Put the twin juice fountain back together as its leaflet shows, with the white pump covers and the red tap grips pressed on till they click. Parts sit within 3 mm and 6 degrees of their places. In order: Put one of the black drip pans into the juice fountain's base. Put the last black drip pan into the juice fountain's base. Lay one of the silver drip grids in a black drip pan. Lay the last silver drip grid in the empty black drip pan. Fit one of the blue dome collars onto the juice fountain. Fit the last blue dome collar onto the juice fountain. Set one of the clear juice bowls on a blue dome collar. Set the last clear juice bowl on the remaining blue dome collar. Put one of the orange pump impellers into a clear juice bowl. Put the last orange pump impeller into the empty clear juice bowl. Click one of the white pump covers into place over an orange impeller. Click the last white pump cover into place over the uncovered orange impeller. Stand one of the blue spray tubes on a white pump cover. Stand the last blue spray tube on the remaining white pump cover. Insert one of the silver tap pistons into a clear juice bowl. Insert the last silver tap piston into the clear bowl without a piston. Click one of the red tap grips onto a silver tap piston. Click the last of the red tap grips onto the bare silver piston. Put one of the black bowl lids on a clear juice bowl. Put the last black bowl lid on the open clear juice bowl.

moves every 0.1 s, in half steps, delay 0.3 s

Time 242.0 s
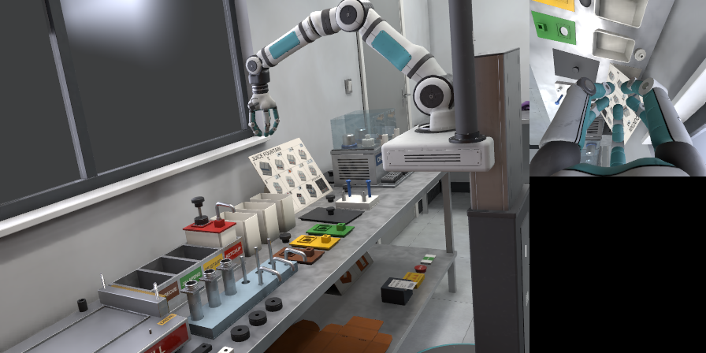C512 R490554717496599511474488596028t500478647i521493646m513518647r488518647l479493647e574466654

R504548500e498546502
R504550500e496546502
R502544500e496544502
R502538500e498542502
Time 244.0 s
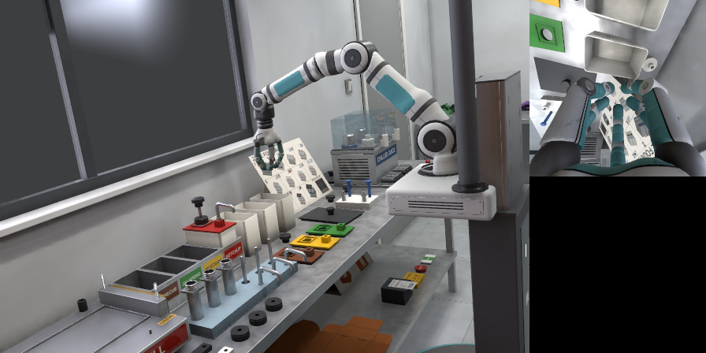C512 R490587717496599511474488596028t500478647i521493646m513518647r488518647l479493647e574498654

R463534529502550510500
R459540531502558512500
R457542531500560514500
R457544531500562514500
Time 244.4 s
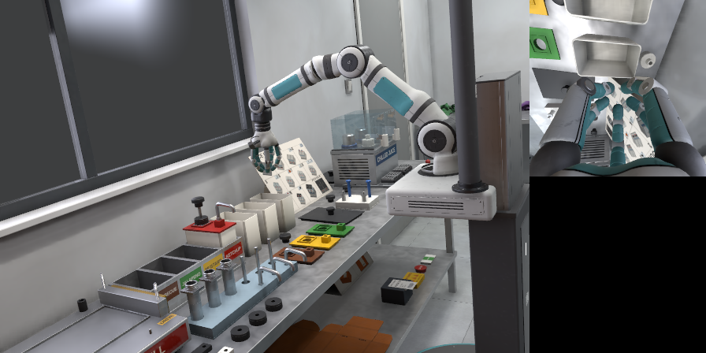C512 R486590719495599512491488599028t500478647i521493646m513518647r488518647l479493647e571502657

R459546531500562514500
R461548529500562514500
R465550529500560516500
R469550525500556516500
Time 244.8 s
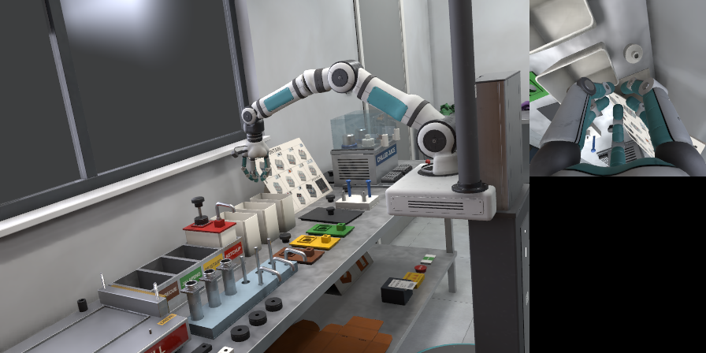C512 R476600727493599515536488592028t500478647i521493646m513518647r488518647l479493647e563513662

R475548521498552514500
R482538514498540510500
R492526508500526508500
R498510504500512506500
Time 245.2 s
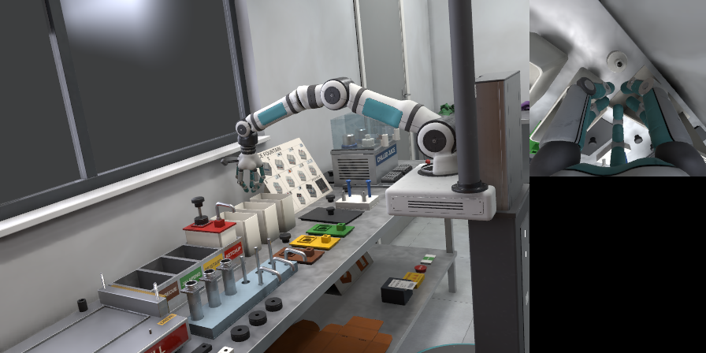C512 R467611733490598519574494567028t500478647i521493646m513518647r488518647l479493647e556526666

R502500500500504502500
hold
R502498500
hold
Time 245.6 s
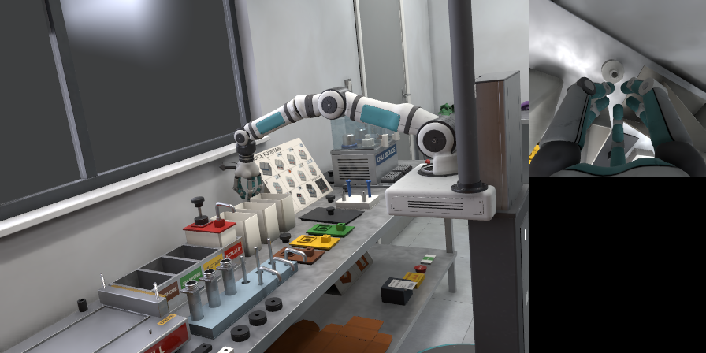C512 R464617735489597520587500550028t500478647i521493646m513518647r488518647l479493647e554532667

Rt500488500i509497500m502502500r505493500l498499500
Rt500484500i508498499r509486492
Rt500483500i509498500r510485491
Ri511497501r510486490l499500500
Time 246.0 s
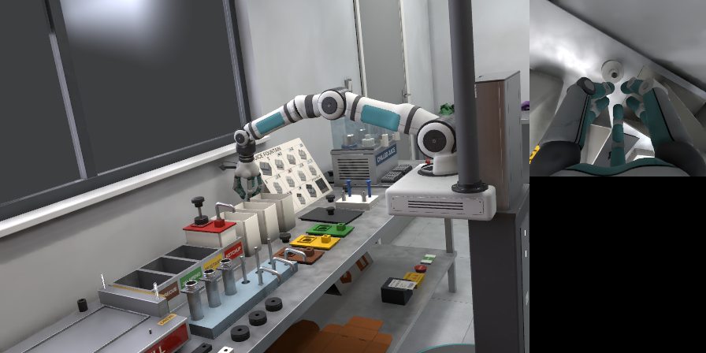C512 R464617735489597520587500549028t500478647i521493646m513518647r488518647l479493647e554532667

Ri511496501r509487488
Rr509488488
Ri505498500r508488487
Rr508489486
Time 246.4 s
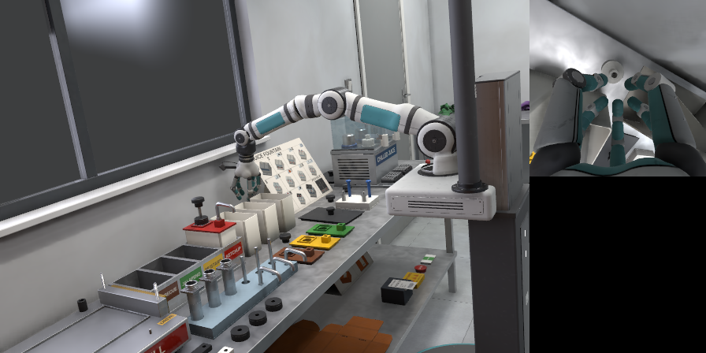C512 R464617735489597520587500549030t500461647i530491646m514520647r497504639l477492647e554532667

Rr507490485
Rr506492486
Rr504495489
Rr502498491
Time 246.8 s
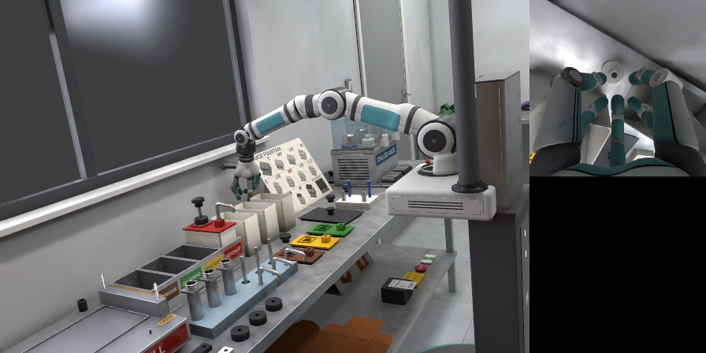C512 R464617735489597520587500549036t500460647i538487647m515520647r507490625l477492647e554532667

Rr501499493
R504496498r500500494
R512480494498500500500r500500494
R524458487496500498500r500500494
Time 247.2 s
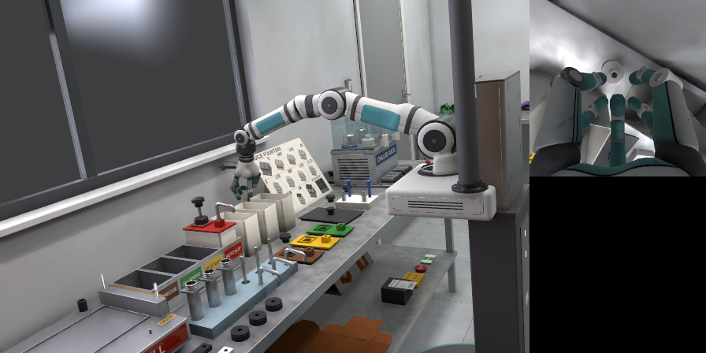C512 R464617735489597520587500549042t500460647i539487647m515520647r513482610l477492647e554532667

R539434477494500496500r500500494
R553416467492500496500r500500494
R563408460490500494500r499501494
R567412456490500494500r499501494
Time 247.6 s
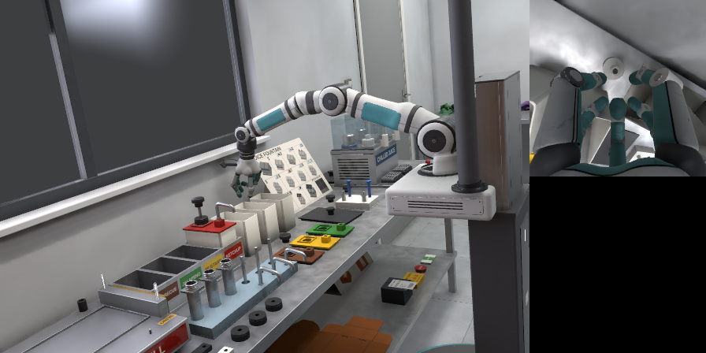C512 R466613733490598519587500549042t500460647i539487647m515520647r513482602l477492647e556528666

R565436456490500494500
R559466460490500494500
R533506477490500494500
R506536498490500494500
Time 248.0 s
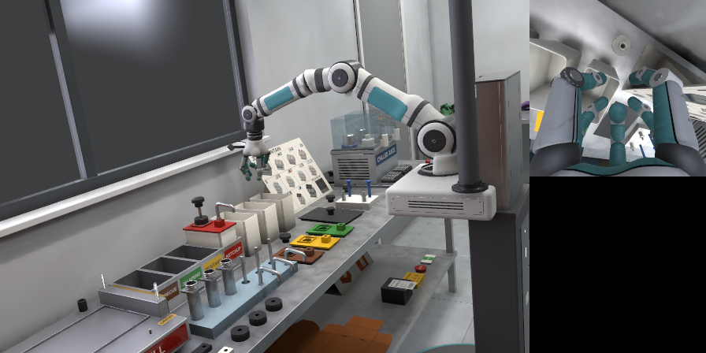C512 R479595725493599513587500549042t500460647i539487647m515520647r512483595l477492647e566509661

R476562517490500492500
R459568529490500494500
R463558527492500496500
R475536521
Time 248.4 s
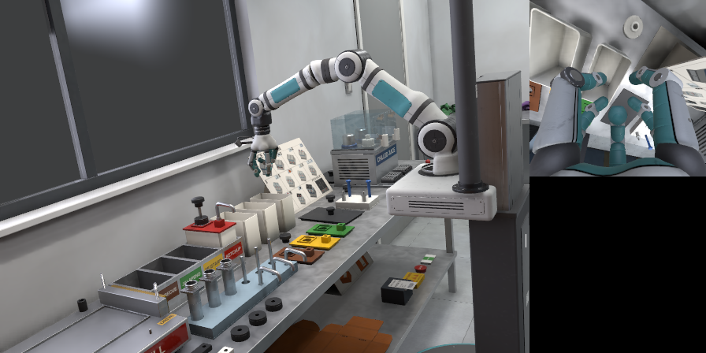C512 R486595720496600506587500549041t500460647i539487647m515520647r512483593l477492647e569505660

R488516508
hold
hold
R502496500500500500500
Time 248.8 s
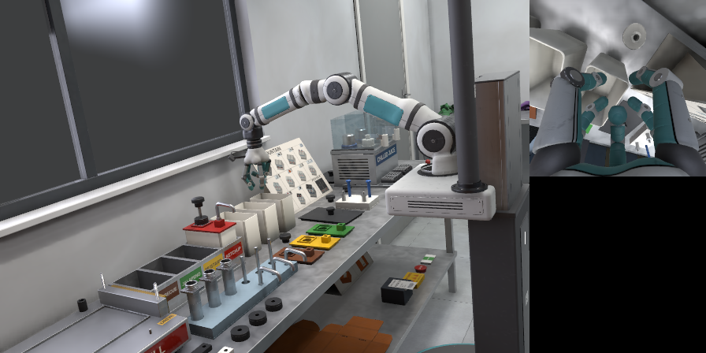C512 R478607725500600500587500549041t500460647i539487647m515520647r512483593l477492647e559522667

hold
hold
R492504508500500506500
R478512517500498510500
